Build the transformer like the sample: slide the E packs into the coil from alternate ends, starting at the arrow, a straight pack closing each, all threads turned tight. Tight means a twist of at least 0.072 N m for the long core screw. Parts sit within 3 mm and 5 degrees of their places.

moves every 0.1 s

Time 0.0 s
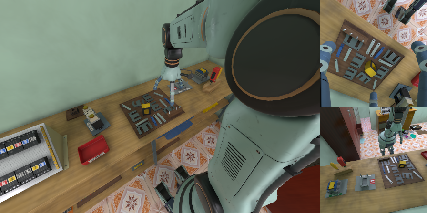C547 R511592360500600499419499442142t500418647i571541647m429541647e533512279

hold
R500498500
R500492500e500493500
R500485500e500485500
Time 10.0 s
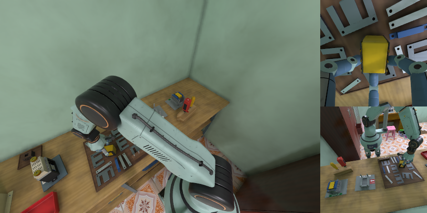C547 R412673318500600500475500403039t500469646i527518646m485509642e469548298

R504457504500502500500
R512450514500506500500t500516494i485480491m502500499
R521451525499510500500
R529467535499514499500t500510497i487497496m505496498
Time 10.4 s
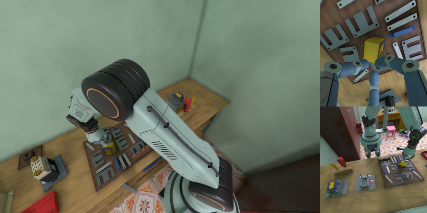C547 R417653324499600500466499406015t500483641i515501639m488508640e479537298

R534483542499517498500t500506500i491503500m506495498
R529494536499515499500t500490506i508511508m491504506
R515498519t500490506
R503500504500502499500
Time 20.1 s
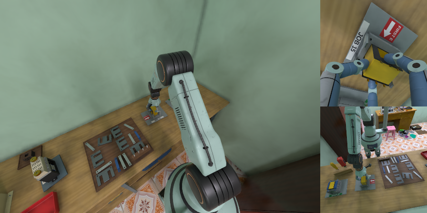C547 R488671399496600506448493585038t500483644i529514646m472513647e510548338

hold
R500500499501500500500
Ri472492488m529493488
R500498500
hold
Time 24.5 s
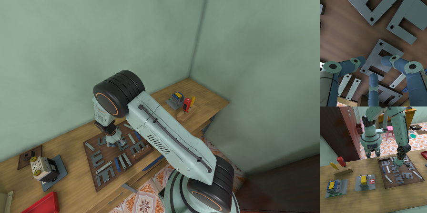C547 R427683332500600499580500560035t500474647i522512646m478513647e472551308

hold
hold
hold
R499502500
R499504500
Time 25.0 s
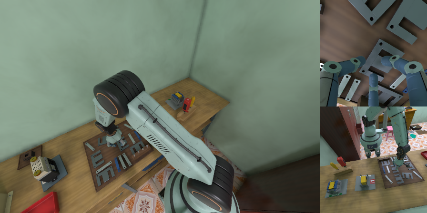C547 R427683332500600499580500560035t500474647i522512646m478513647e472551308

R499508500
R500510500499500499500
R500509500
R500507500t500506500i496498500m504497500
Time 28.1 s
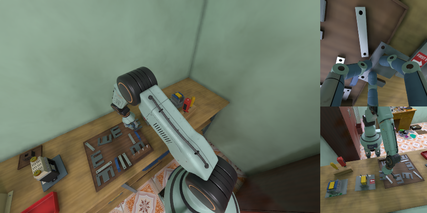C547 R450681371517598507585482549020t500488645i520508646m482508647e481556325

R530498551505504493500
R523499538504503495500
R516501524503501497500
R510502512
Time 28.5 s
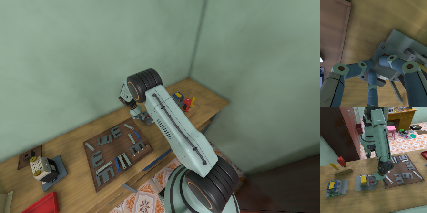C547 R460681388524597510586474544020t500488645i520508646m482508647e485562332

R506503506
R503502502
hold
hold
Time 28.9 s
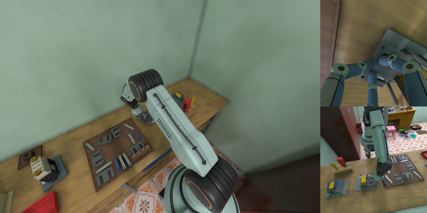C547 R462682390524596511586473544020t500488645i520508646m482508647e486562334

hold
R503498501501500499500
R506497502
R507498503
R506499503
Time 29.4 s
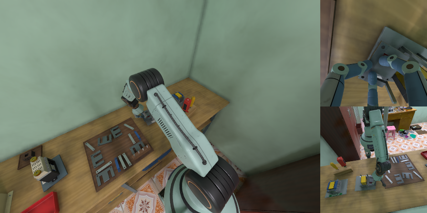C547 R464681390525596512585472544020t500488645i520508646m482508647e486562334

R505499503
R503499502
R501499502
R500499503
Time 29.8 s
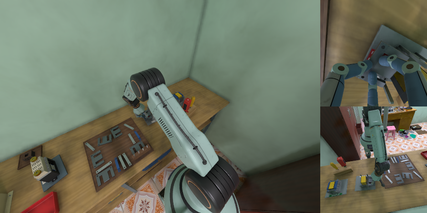C547 R465681391525596512585472544020t500488645i520508646m482508647e487562334

R502499503
R505500503500499500500
R506499503500498500500
R506499502500498500500
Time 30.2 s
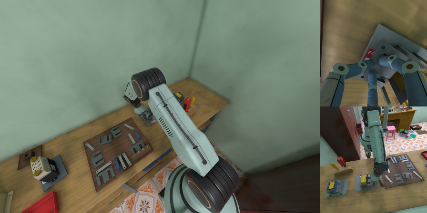C547 R467681393525596512585472545020t500488645i520509646m481508647e488561335

R506499502500498500500
R507499503
R509499504500498500500
R510499504500497500500
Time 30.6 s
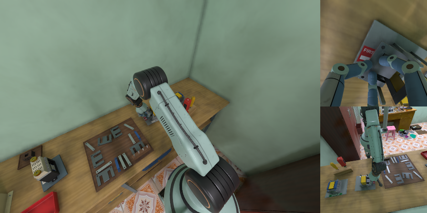C547 R470681394524596512584473548020t500488645i520509646m481508647e490561336

R509499503
R507499502500498499500
R505499502
R503500501i475489486m526488484
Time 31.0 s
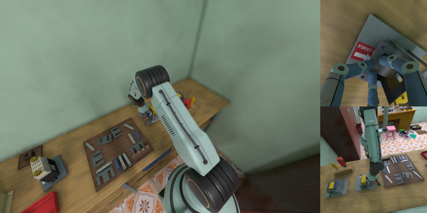C547 R473681395524596513582472550020t500488645i520508646m482508647e492560336

Rt500508495i481492490m520491489
Rt500496500i492499497m507499496
Rt500487502i501504500m498504500
Rt500486502i502505500m496505500
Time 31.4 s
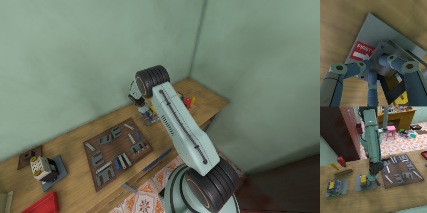C547 R473682395524596513582472550023t500484645i520508646m481508646e492560337

Rt500488502i502506500m496506500
Rt500496500i502502500m497503500
Rm499501500
Rt500501500
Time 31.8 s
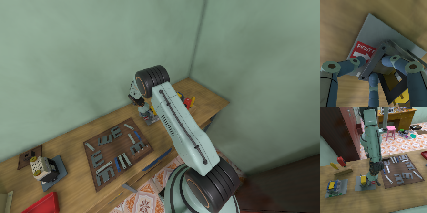C547 R473681395525596513582472550035t500474646i522513646m479513646e492560336

R501500500500500501500m499500500
hold
R501498500m498501500
R500496500m498501501
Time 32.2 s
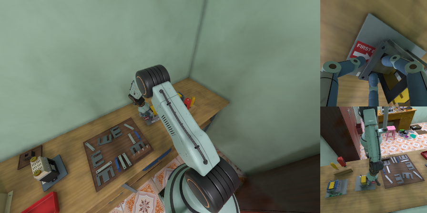C547 R473681395524596513582473550035t500474647i522513646m479512646e492559336

R500494500
R497494498t500505500i496498500m503499501
R489497494501500499500m504498500
R482501490502501499500t500505500i496498500m505497500
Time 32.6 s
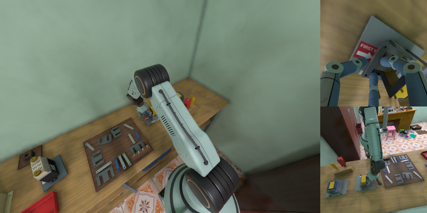C547 R470679394525596514582472550028t500479647i519511646m481511647e491558335

R483504490t500504500i496498500m504498499
R488506493t500503499i497498499m504497498
R494509497t500508496i490494495m511494494
R498510499t500502499i498498499m503498499
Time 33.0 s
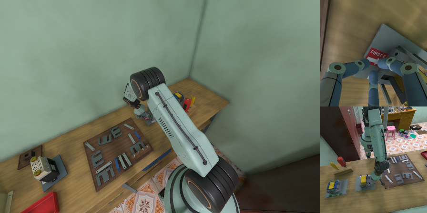C547 R466682391525596515582471549013t500485644i513508644m488507644e487560334

R501506501t500505499i494496498m506497498
R505502503t500507497i491495496m508495496
R509500505t500496502i504502503m495503503
R512499507
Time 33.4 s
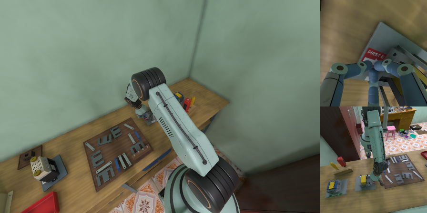C547 R469683393525596515582471549009t500486645i510505644m490506644e488561335

R511499507
R510499506i504503502
R508499504i502502501m497502501
R506499503i502502500
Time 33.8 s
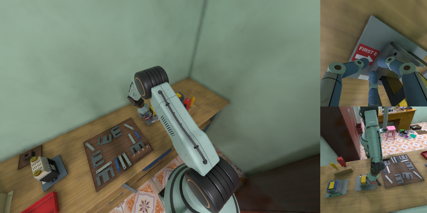C547 R473683395525596514582471549021t500481647i516508647m484509647e490561336

R504499503
Ri501502500
Rm499502500
Rm500501500
hold
Ri500501500m501500500
hold
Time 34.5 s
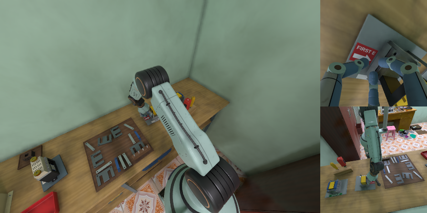C547 R473683395525596515582471549022t500481647i517509646m483510647e491560337

R497497498
R493494496t500494500i505504501m495503500
R493492496t500482500i516509500m485509500
R495490497500499500500t500472500i525514500m475514500
